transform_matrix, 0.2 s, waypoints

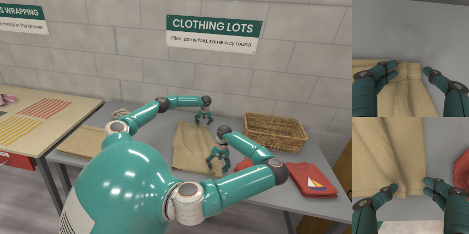R 486 -77 32, 0 0 -100, 60 -80 0, 50, tips 0 -34 145, 12 33 146, -12 34 146. L 763 265 35, 31 22 -93, 60 -80 1, 51, tips 0 35 145, 12 -33 147, -12 -33 147. Base. Camera -234 -496 828, 59 62 -52, 74 -67 4
right matrix: 0.801 0.599 -0.003 0.486 0.599 -0.801 0.000 -0.077 -0.003 -0.002 -1.000 0.032; gripper: 0.050; thumb: 0.000 -0.034 0.145; index: 0.012 0.033 0.146; middle: -0.012 0.034 0.146
left matrix: 0.742 0.596 0.307 0.763 0.555 -0.803 0.217 0.265 0.376 0.010 -0.927 0.035; gripper: 0.051; thumb: 0.000 0.035 0.145; index: 0.012 -0.033 0.147; middle: -0.012 -0.033 0.147
base: 0.000 0.000 0.000

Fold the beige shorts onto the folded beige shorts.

right matrix: 0.801 0.599 -0.003 0.488 0.599 -0.801 0.000 -0.080 -0.003 -0.002 -1.000 0.033; gripper: 0.041; thumb: 0.000 -0.029 0.145; index: 0.012 0.028 0.146; middle: -0.012 0.029 0.146
left matrix: 0.741 0.596 0.310 0.765 0.552 -0.803 0.225 0.262 0.383 0.004 -0.924 0.036; gripper: 0.041; thumb: 0.000 0.030 0.145; index: 0.012 -0.028 0.147; middle: -0.012 -0.028 0.147
